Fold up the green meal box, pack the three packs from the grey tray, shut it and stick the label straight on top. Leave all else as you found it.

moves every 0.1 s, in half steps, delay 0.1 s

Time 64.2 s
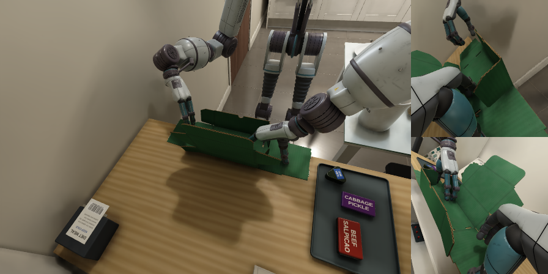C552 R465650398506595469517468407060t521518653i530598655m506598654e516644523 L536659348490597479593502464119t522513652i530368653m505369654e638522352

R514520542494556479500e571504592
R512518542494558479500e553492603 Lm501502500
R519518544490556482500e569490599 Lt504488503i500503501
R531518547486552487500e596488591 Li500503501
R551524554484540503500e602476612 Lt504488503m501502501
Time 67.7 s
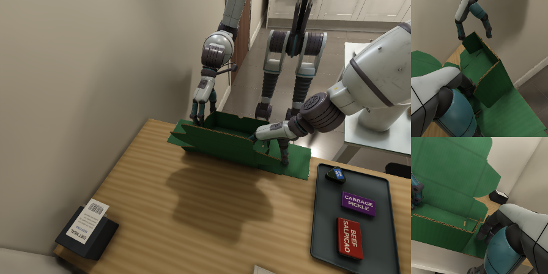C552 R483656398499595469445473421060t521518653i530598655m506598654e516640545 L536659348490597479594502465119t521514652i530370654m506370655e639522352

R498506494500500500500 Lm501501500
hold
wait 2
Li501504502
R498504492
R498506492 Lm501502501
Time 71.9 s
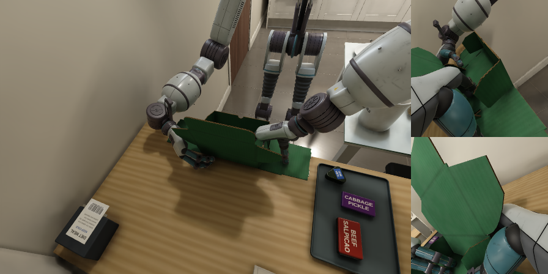C552 R486652354592538492491500400062t522516654i530598655m506598654e496633480 L536659348490597479593502464119t522514652i530370653m506370655e638522352

Rt500502499
Rt500502499
Rt499502499 Li501507502
R496506499500502500500
R485506513502506506500
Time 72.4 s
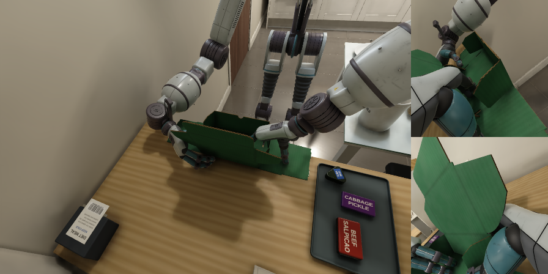C552 R486652354592538492491500400059t522518653i530598655m506598654e496633480 L536659348490597479593502464119t521514652i530370653m506370655e638522352

R469506528501512512500
R446504537504518520500
R431504533505522525500e488506558
R430502519506522527500t499500501
R441504505505520525500t500499501 Li500508502
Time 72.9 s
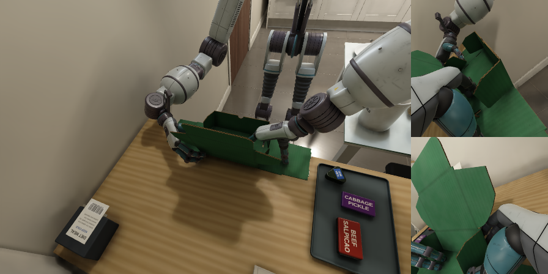C552 R475653361583552481478500403059t522519653i530598655m506598654e494635493 L536659348490597479593502464119t521514652i530370653m506370655e639522352

R464508498505512517500 Lm500501500
Li500510502
Li500512503
Li501513504
Li501515504
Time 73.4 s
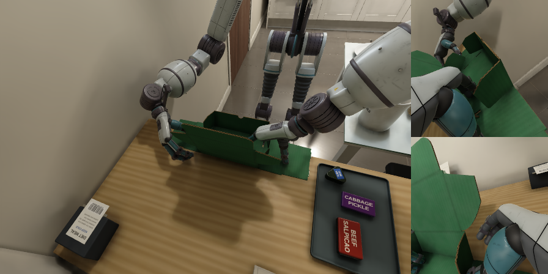C552 R468654362576560476471500404060t521518654i530598655m506598654e492634495 L535659348490597479593502464119t521514652i529370653m506370655e639522352

Li501517504
Li501517504m501500500
R499506496 Li501518504
Lt507483505m500499500
hold
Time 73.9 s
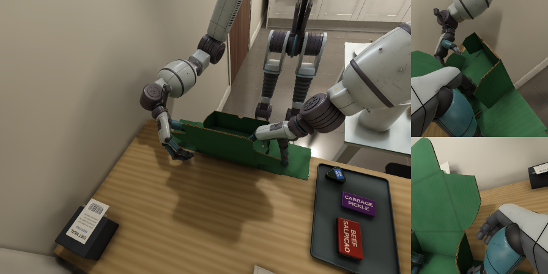C552 R469654362576560476471500404060t521518654i530598655m506598654e493635495 L535659348489597480593503464119t521515651i530371653m506371655e639523352

Lt507482505
hold
hold
R493502519504508513500
R490496543506518527500
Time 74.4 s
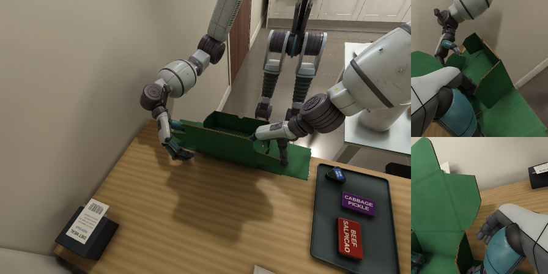C552 R468654362574562476469499405060t521518654i530598655m506598654e493635497 L535659348489597480593503464119t522514651i530371653m506370655e639523352

R495492562510524541500
R509492560510524549500
R523496550513520552500e532514578
R532504537514516546500 Lt506483504
R524516518510510533500 Li501518504
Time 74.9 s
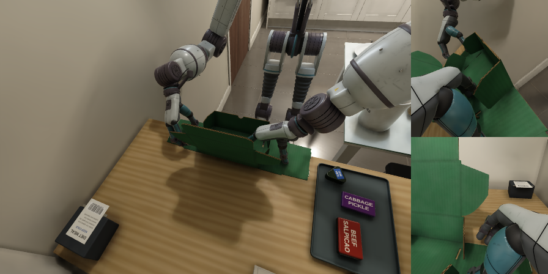C552 R470653377539588471453492412060t521518654i530598655m506598654e499638518 L535659348489597480593503464119t521514652i530371653m506370655e639523352

R511530507507504517500
R502540499
R499538496 Li501517504
R499528496500500500500
Lt507482505
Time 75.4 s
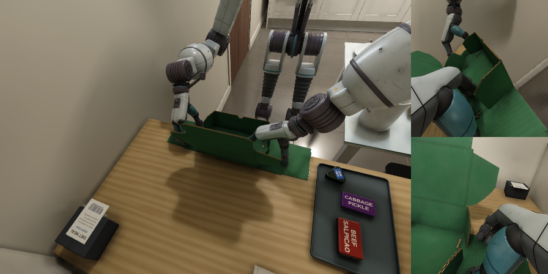C552 R470657378532591473452491413060t524518653i530598655m506598654e501639520 L535659348489597479593503464119t521515651i529372654m506370655e639523352

Rt497500500 Lt507482505i502516504
Rt496499500
Lt508482505
R502528491t495499500 L506522498
R502532491m500501501 L512498499t509482505
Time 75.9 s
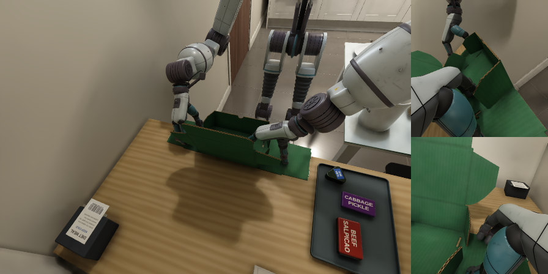C552 R470657378532591474452491413059t524518653i530598655m506598654e500639520 L536659348489597479593503465119t520512652i529373654m506370655e639523352

R502534493t494499500 L520466496i503515503
Rt493500500 L525432495t508489503i502510502
L531404491t500503499i500493499
Rt492501500 L537394491502498499500t494514497i499486498
Rm499504501 L541416490513488500500t493515496i498486497
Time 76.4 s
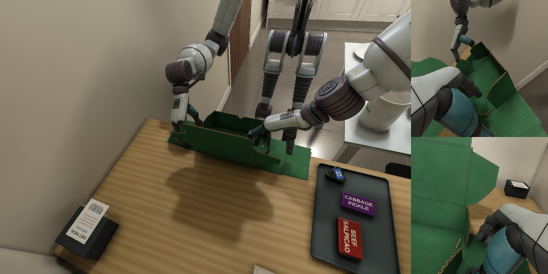C552 R470657378532591474452492413060t524516653i530598655m506596654e500639520 L543641348489597479593504465107t527502655i531379656m506370655e649507354

Rt492502500 L540454488527474500500t495511497i499491498
Rt491502500m500505501 L543494489540462501500t498505498
L541508490544458502500e569534500
Rt491501500 L536508489545458503500
L535508490545458503500
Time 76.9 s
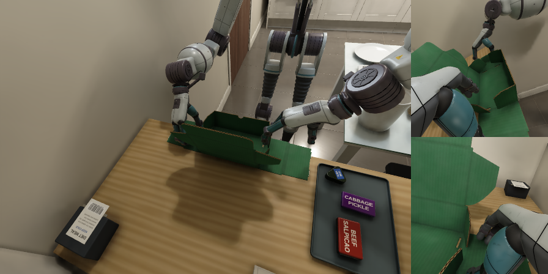C552 R470657378532591474452492413061t523517653i530598655m506598654e500639520 L553635347489599506599511496119t522513652i530371654m506370655e665507355

Rt491502499 L533504490544458502500
Rt490502499 L531504491544458502500
Rm499503501 L529502493542458502500
L529502491542458502500
Rt490503500 L524502489543458504500
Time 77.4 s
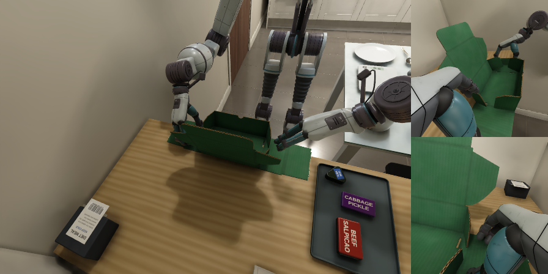C552 R471657378532591474452492413061t522517653i530598655m506599654e500639520 L561634347479591535593508535119t522513652i530371654m506370655e677512357

Rm500502501 L518510484544458508500
L506526479542460515500
L496544472540462524500e553614511
Rt490503499 L488558468538464528500e544634516
L483562463534464532500e535640519
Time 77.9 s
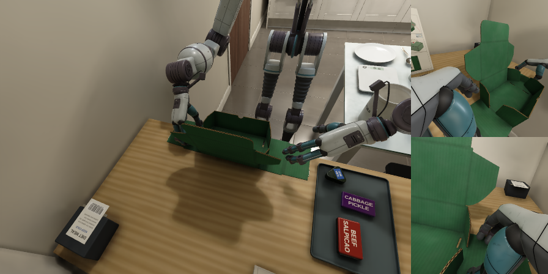C552 R471657378532591474452492413061t522518653i530598655m506600655e500639520 L562640343452569554576501566119t522514652i530371654m506370655e689532360

Rt489503499m500501501 L479556464530466531500e528634525
L481552472527470527500e523626529
L486538479519476522500
Rm499500501 L490522488
hold
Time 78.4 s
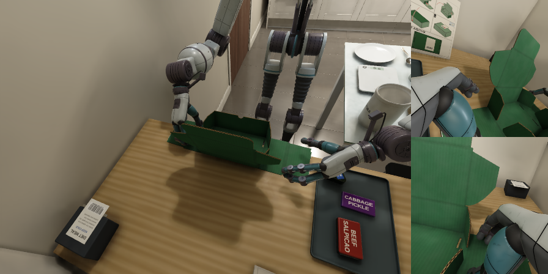C552 R471657378532591474452492413061t522517653i530598655m506599655e500639520 L559648337429547553560500580119t522514652i530371654m506370655e693556365

Rt489504499
hold
L497506497502500499500
Rt489505499 L497504497
Lt500501500i500498499
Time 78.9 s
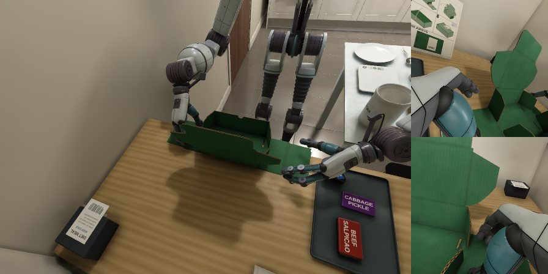C552 R471657378532591474452492413061t521517653i530598655m505599655e501639520 L558648337429547552559500580119t522514652i530371654m506370655e693557365

Lt500508497i500490495m500495497
Rm500499500 Lt497516492i500481489m500485491
Lt501524485i500473482m500476483
Rt489505499 Lt500523482i500477482m500476481
Lt499514487i500487487
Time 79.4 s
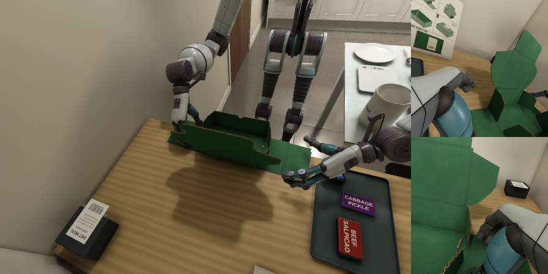C552 R471657378532591474452492413061t522517653i530598655m506599655e501639520 L558648337429547552559500580119t522538638i530347639m506348639e693557365

Rm500499500 Lt500506493i500493492m500492492
Rt489506499m500498500 Lt500503497
hold
R499536498498498501500 L488508503501500502500
R499536496502498499500 L474518518503502503500
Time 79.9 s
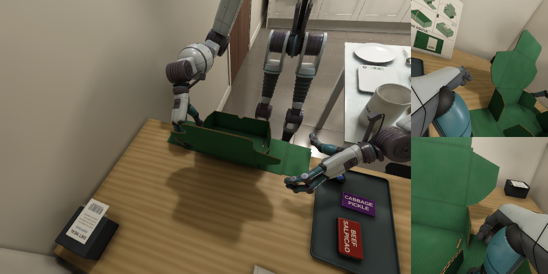C552 R471657378532591474452492413061t522517653i530598655m506599654e500639520 L558648337429547552559501580119t521545631i530340631m506340631e693557365

R499534496502496499500 L458530533506504505500t500500499
Rm500497501 L445532541506506507500
L444528542506504507500
R500534500500498500500t489508498 L444518535504502505500
L447510526
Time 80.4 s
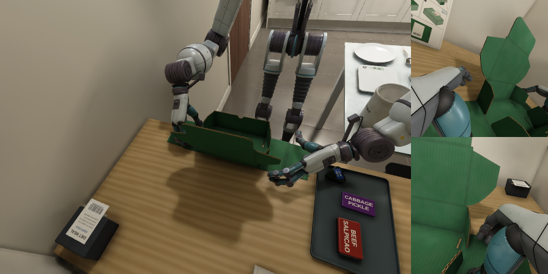C552 R470657378533591475452493412062t522516653i530598655m506598654e499639519 L546654347429541557562500578119t521544630i530340631m506340631e686567365

L446504520
L450504521
Rt489508499 L459504525
Rt489509499 L477506528500496500500
Rm500499502 L494504529
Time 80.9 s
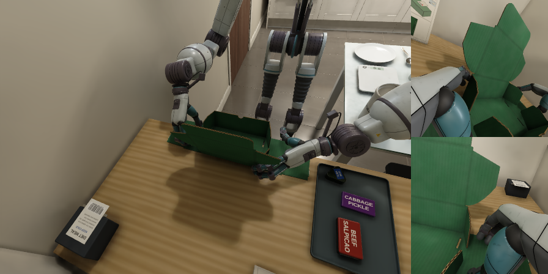C552 R470657378533591475452493412061t521517653i530598655m506598654e500639519 L536654353428541556562501579119t521544630i530340630m506340631e682573366

L500504529502492499500
Rt489509498 L497502524502488499500
Rt489509498 L492504521502482499500
L488504516500482500500
L487504512500482500500i500501501
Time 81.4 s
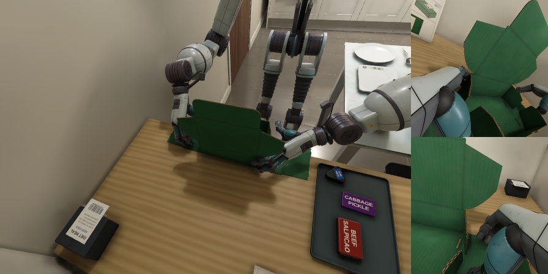C552 R470657378532591475452493412060t521518653i530598655m506598654e500639519 L535654360423541548553500585119t521544630i530339630m506340631e692588378

Rt490508498m499499501 L485502506501482502500
L487504506501482502500i500502501
L492504500500484500500
L497504497
Li500502501
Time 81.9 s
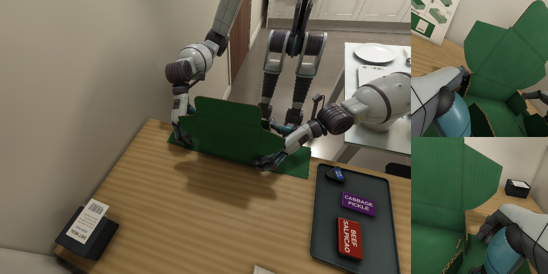C552 R470657378532591475452493412059t520519653i530598655m506599654e500639519 L534654360417541538542500591119t521544630i530340630m506340631e695607395

Rt492506499m499499501
hold
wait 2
Rt493506500m498499502 L495504497i500500501
Rt493505500
hold
